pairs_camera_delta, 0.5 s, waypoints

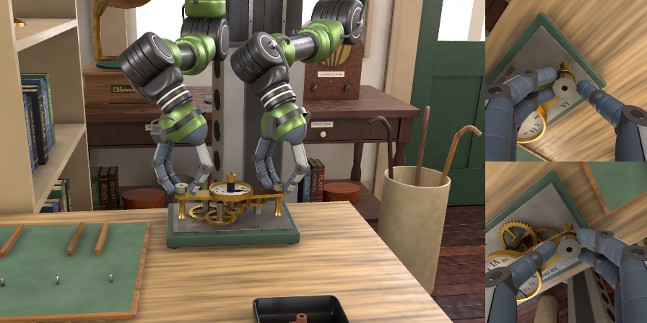R -110 43 947, -3 95 32, -93 -15 34, 22, tips 0 -20 146, 12 20 147, -12 19 147. L 71 39 967, -3 94 33, 74 24 -63, 22, tips 0 20 145, 12 -19 146, -12 -19 146. Base. Camera 441, 2 -95 -32

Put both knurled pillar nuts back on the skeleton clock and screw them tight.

R: position x=+1 y=+0 z=-1 rotation rx=+0.2 ry=-12.7 rz=-5.0 grip=-19 thumb thumb_x=+0 thumb_y=+6 thumb_z=-2 index index_x=+0 index_y=-6 index_z=-2 middle middle_x=+0 middle_y=-8 middle_z=-2 | L: position x=+1 y=-1 z=-1 rotation rx=+0.0 ry=-12.8 rz=-4.8 grip=-18 thumb thumb_x=+0 thumb_y=-4 thumb_z=-1 index index_x=+0 index_y=+4 index_z=+0 middle middle_x=+0 middle_y=+4 middle_z=-1 | base forward=+0 left=+0 turn_left=+0.0
